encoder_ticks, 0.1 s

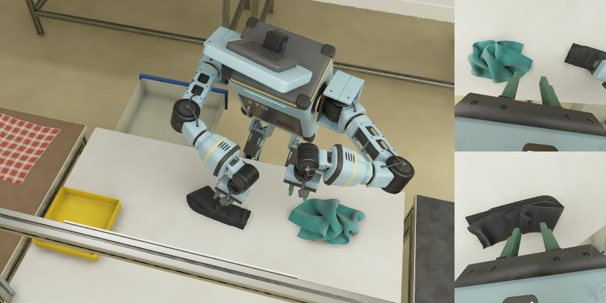R joints 118 -4 -103 76 -92 101 -109, 486 7 902, 5 -41 -91, 13 -90 41, 41. L joints 114 58 -70 123 99 -106 74, 409 263 1032, 1 -1 -100, 14 -99 1, 40. Torso joints 414. Base. Camera 1327 488 2446, -54 -29 -79, -50 87 1
3392,2002,880,2918,999,3199,812,41,3344,2713,1254,3448,3178,848,2887,40,414,0,0,2048

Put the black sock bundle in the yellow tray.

3394,2010,877,2896,1039,3198,891,41,3345,2712,1255,3448,3179,847,2888,40,414,0,0,2048
